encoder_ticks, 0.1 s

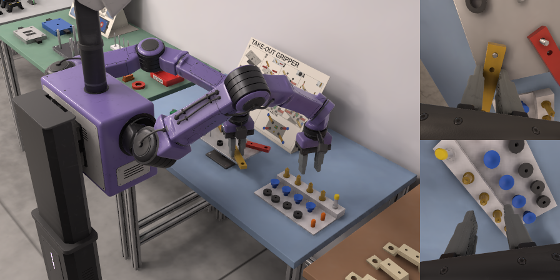R joints 146 34 2 91 -17 -66 -44, 522 -409 970, 0 0 -100, -90 43 0, 40. L joints 100 -15 77 65 77 96 113, 436 -175 942, 0 0 -100, 90 -44 0, 21. Torso joints 745. Base. Camera -562 -1171 1938, 55 62 -56, 75 -66 1
3712,2431,2070,3088,1849,1301,1553,40,3188,1876,2920,2792,2923,3136,3335,21,745,0,0,2048

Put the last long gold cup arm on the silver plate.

3712,2431,2070,3088,1849,1301,1553,40,3180,1875,2916,2791,2920,3129,3339,1,745,0,0,2048
